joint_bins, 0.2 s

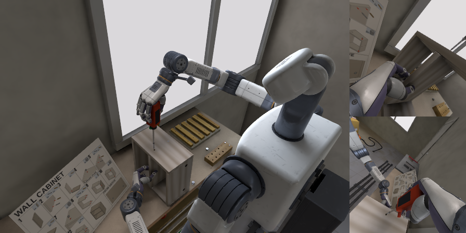R joints 81 12 -59 92 92 -77 -12, 474 113 449, -2 11 -99, 1 99 11, 36, tips 8 18 123, 21 67 126, 4 70 127, -13 62 122, -27 86 110. L joints -1 32 -20 89 124 -37 -18, 480 118 124, -2 -98 -18, -100 3 -3, 10, tips 19 -34 124, 23 -59 126, 7 -59 125, -10 -43 56, -22 -42 51. Torso joints 920. Base. Camera -71 545 1031, 54 -55 -64, -69 -73 4

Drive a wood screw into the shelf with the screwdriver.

128 128 128 128 128 128 128 56 128 128 128 128 128 128 128 128 128 128 128 128 128 128 128 128 128 128 128 128 128 128 0 128 128 128 128 128 128 128 128 128 128 128 128 128 128 128 128 128 128 128
